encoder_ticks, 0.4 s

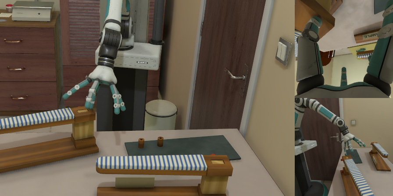R joints -5 26 101 -19 25 -5, 719 21 1020, 50 -10 -86, 80 44 42, 158, tips 0 -90 146, 112 -37 129, 53 73 147, -53 73 147, -112 -36 129. Torso joints 677. Base. Camera 1856 264 1629, -90 -5 -44, -9 99 6
1995,2339,3198,1835,2330,1994,158,0,-90,146,112,-37,129,53,73,147,-53,73,147,-112,-36,129,677,0,0,2048

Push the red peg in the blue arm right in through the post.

2001,2328,3221,1843,2295,1994,158,0,-90,147,112,-37,129,53,73,147,-53,73,147,-112,-36,129,677,0,0,2048
